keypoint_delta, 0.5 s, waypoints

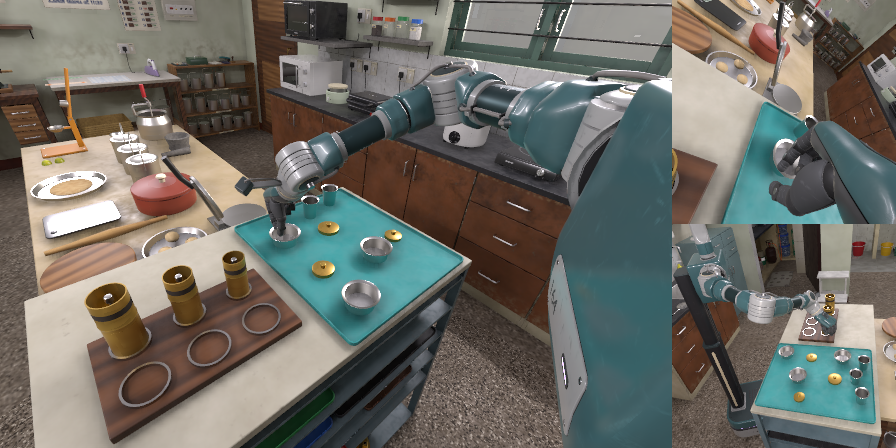R -119 435 622, 1 100 0, -49 0 87, 5, tips 15 32 124, 15 61 125, 7 43 72, -10 40 65, -22 40 58. Base. Camera 559, 3 56 83, 100 -5 0

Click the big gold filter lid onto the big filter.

R608551653503500495499500503t500500500i500500500m500500502r500500501l501499502 B500500500
